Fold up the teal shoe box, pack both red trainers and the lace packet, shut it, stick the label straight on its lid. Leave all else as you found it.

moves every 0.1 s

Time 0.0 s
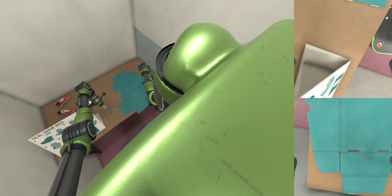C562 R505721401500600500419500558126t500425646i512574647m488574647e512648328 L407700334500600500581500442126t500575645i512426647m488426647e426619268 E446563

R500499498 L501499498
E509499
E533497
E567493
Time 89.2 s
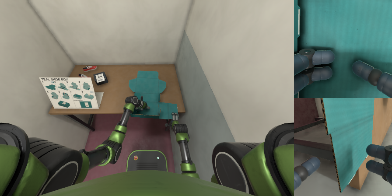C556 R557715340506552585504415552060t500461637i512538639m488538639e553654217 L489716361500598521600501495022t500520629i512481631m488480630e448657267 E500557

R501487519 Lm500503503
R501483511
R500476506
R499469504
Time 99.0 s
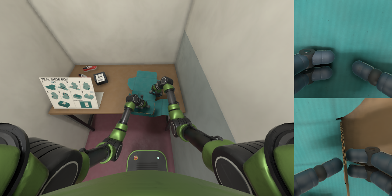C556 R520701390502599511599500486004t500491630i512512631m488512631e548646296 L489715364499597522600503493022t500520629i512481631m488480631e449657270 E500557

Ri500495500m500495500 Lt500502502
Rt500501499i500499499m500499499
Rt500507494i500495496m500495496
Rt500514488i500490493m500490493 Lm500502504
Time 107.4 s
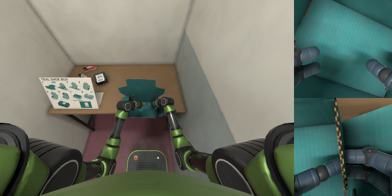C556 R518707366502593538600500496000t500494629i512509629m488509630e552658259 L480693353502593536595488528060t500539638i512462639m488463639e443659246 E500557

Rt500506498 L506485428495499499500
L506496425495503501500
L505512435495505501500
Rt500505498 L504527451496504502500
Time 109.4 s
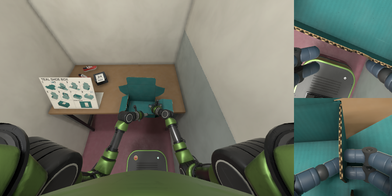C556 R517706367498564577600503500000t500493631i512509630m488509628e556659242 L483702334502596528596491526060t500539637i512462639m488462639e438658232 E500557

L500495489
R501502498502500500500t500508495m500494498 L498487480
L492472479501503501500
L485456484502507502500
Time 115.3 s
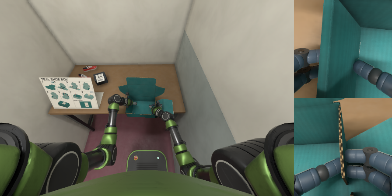C556 R518706367498560580600503500000t500494629i512509630m488510630e556659240 L460708369503592539600499495028t500520631i512475633m488475635e443658262 E500557

L495506499t500489491i500517491m500516489
L495506499t500486490i500520491m500519489
L495505499t500487492
L496504499t500492497i500511497m500510497
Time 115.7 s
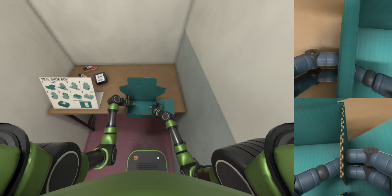C556 R518706367498560580600504500000t500494629i512510630m488510630e556659240 L458710369502592539600499495005t500510624i512488627m488488627e443658262 E500557

L496503500t500494499i500509498m500507499
L496502500
L495503500t500491496i500510496m500507497
L495503500t500489495i500511495m500508496
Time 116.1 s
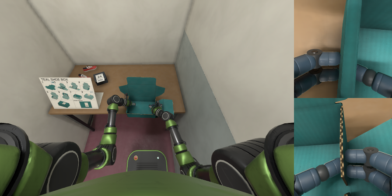C556 R517706368498560580600504500000t500494629i512510630m488510630e556659240 L457710370502592539600500495004t500511626i512490628m488490629e442658263 E500557

L495503500i500511495m500508496
Lt500488494i500512494m500509496
Lt500488494
Lm500508496
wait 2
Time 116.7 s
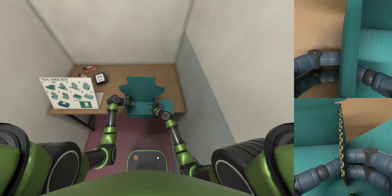C556 R517706368498560580600504500000t500494629i512510630m488510630e556659240 L456710370502592539600500495004t500511626i512491628m488491629e442658263 E500557

L500509497502500501500t500491497i500510495m500506498
L502515495503499502500t500494499i500508496m500504499
L502521494503499502500t500495499i500507496m500502499
L502525494t500494497i500505499m500503498
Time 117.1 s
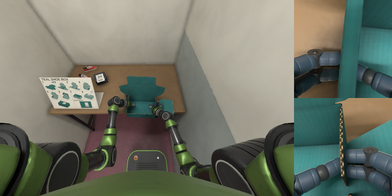C556 R518706368498560580600504500000t500494629i512510630m488510630e556659241 L457713370500591542600502496004t500512628i512490628m488490629e443658261 E500557

L501520496t500495497i500504499
L501516496m500502499
Lt500496498i500504499
Lt500497499
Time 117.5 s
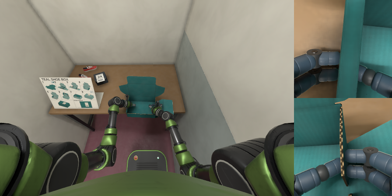C556 R518706368498560580600504500000t500494629i512510630m488510630e556659241 L457714370500591541600502496005t500511627i512489629m488489629e443658262 E500557

Rt500508494i500494498m500495498 Li500504499
Lm500502500
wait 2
Lt500499500i500502500m500501500
Lt500500499i500501500
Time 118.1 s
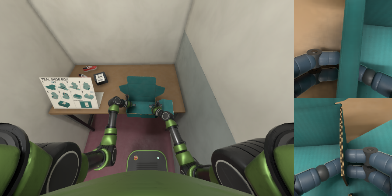C556 R518706368498560580600504500000t500494629i512510630m488510630e556659241 L457714370500592540600501496005t500512627i512489629m488489629e443658262 E500557

Lt500502500i500499500m500499500
Lt500503500i500498500m500498500
Lt500502500
hold
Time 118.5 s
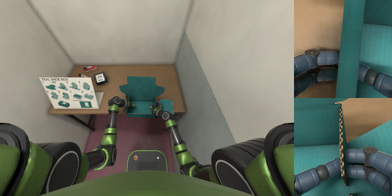C556 R518706368498560580600504500000t500494629i512510630m488510630e556659241 L457714369500592539600501496010t500514627i512487630m488487629e443658263 E500557

hold
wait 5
Lt500498502i500504501m500504501
hold
Lt500498502i500504501
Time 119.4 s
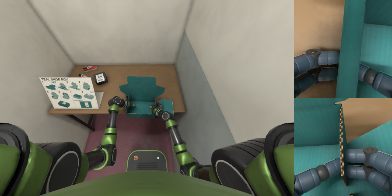C556 R518706368498560580600504500000t500494629i512510630m488510630e556659241 L457714369500592539600502496008t500513629i512488631m488488630e443658263 E500557

Lt500496501i500498500m500498500
Lt500498499i500502499m500502499
Lt500494496i500506497m500506497
Lt500490492i500511495m500510495
Lt500489491i500511494m500510494
Lt500489492i500511494m500511495
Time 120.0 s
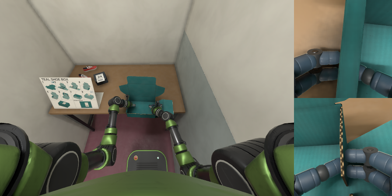C556 R518706368498560580600504500000t500494629i512510630m488510630e556659241 L457714369500592539600502496004t500511628i512490630m488490630e443658263 E500557

hold
Lm500510495
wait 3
L501508498
L501500498
L501497498
L501496498
hold
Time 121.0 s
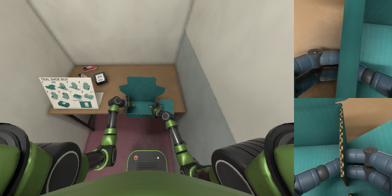C556 R518706367498560580600504500000t500494629i512510630m488510630e556659240 L457714368500592539600502496004t500511628i512490631m488490630e443658261 E500557

L501497499
Rt500507495i500494496
L501499500502500500500
hold
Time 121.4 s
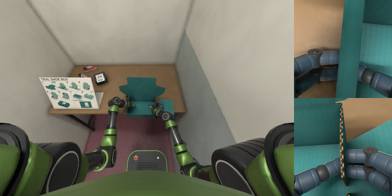C556 R518705367498559581600504500000t500494629i512510630m488510630e556659240 L457713368500591541600502496004t500511628i512490631m488490630e443658260 E500557

Rt500504498i500497499m500497499 Lt500494496i500506497m500505497
Rt500500501i500500501m500499500 Lt500499500i500501500m500501500
Rt500498500i500501500m500501500 Lt500502500i500499500m500499500
Rt500497500i500503500m500503500 Lt500503500i500497500m500497500
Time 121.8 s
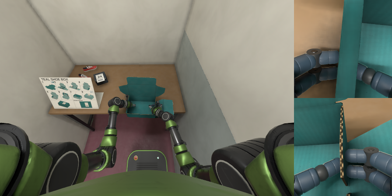C556 R518706367498559581600504500001t500493629i512511630m488510630e556659239 L457713369500591541600502496007t500513629i512488632m488488631e443658260 E500557

Rt500496499i500504500m500504500 Lt500504499i500496499m500496499
Rt500490499i500508500m500509500 Lt500507500i500493499m500493499
Rt500489500i500508500 L500500499
Ri500505501m500505501
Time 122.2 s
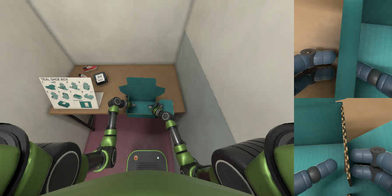C556 R518706367498559580600504500018t500483629i512518630m488518630e556659240 L457713368500591542600502496020t500519629i512482631m488482630e443658260 E500557

hold
hold
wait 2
L500499499
L500496499
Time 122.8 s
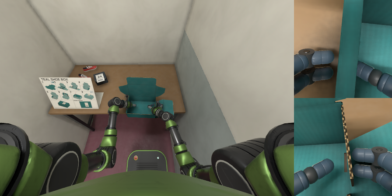C556 R518706367498559580600504500022t500480629i512519631m488519631e556659240 L457713368500591542600502496022t500520629i512481631m488481630e443658260 E500557

L501494499
hold
hold
hold
